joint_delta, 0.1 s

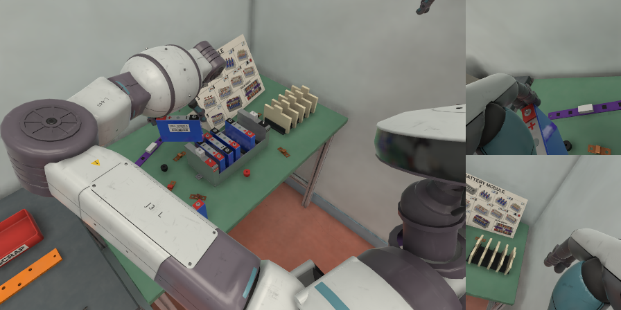R joints 45 88 34 112 94 -104 22, 477 -545 545, 0 0 -100, 100 0 0, 119, tips 21 -13 152, 30 130 154, 6 130 155. L joints 138 31 -112 97 74 -97 121, 798 159 255, 1 1 -100, -52 -85 -1, 119, tips 22 26 145, 31 -139 149, 6 -137 151. Torso joints 436. Base. Camera 101 331 850, 58 -32 -75, -50 -87 -2

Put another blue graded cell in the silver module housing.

R501497501501498497500500t500500500 L503484511522484532452500t499475507i498524507m500509501 T501 B500500500
